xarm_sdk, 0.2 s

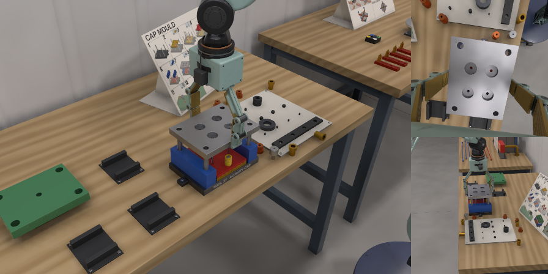R 534 -571 120, -1 0 -100, 0 100 0, 155. Camera 1166 99 780, -53 -60 -60, -75 66 0
arm.set_servo_cartesian([533.6, -570.6, 119.6, 180.0, -0.3, 180.0])
arm.set_gripper_position(749)

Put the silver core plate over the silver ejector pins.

arm.set_servo_cartesian([533.4, -570.4, 120.2, 180.2, -0.2, 180.0])
arm.set_gripper_position(703)
